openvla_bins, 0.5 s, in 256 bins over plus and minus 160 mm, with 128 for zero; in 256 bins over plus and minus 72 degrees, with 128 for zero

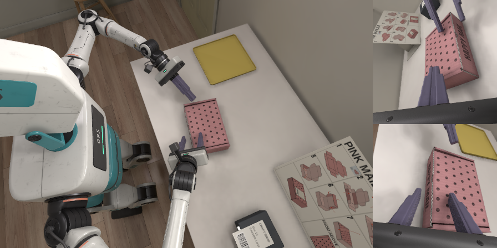R 24 57 832, 12 -43 89, 95 -22 -23, 60. L 24 -110 860, 66 74 14, -65 47 60, 0. Base. Camera 863, -4 -38 -93

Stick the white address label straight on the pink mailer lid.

128 128 128 128 128 128 119 128 154 113 103 67 126 0 128 128 128
